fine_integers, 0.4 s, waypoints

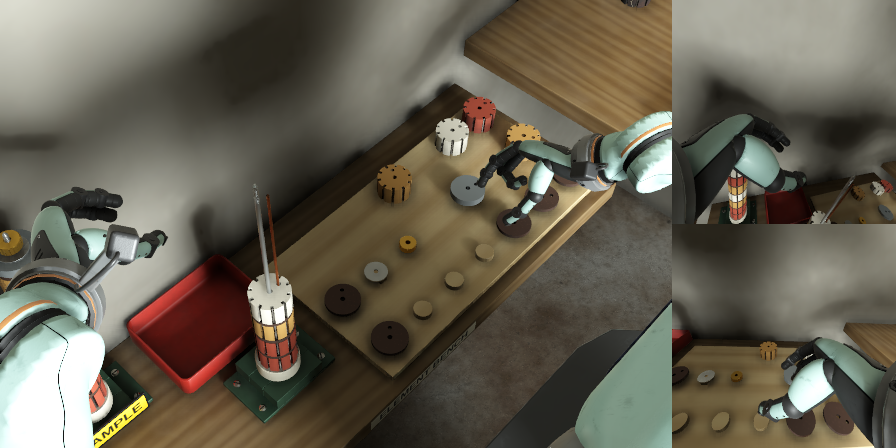R 393 -256 94, 25 60 -76, 92 -39 0, 34, tips 13 7 105, 13 71 106, 6 36 63. L 469 180 381, 8 -81 -57, -100 -9 -1, 40, tips 13 -13 104, 18 -65 105, 4 -66 105. Base. Camera 32 378 949, 44 -43 -79, -71 -70 -2
39320,-25556,9402,-22002,-14491,-8085,3411,1272,723,10453,1300,7145,10558,561,3643,6250,46914,18016,38062,17294,-15848,9070,3967,1279,-1324,10444,1772,-6503,10511,354,-6597,10480,0,0,0

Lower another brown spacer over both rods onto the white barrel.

36548,-37441,6107,-23811,-12423,-8771,3458,1287,710,10453,1305,7192,10556,563,3646,6220,46900,18006,38068,17300,-15846,9068,4017,1232,-1261,10391,1769,-6525,10513,354,-6618,10484,-5,9,0
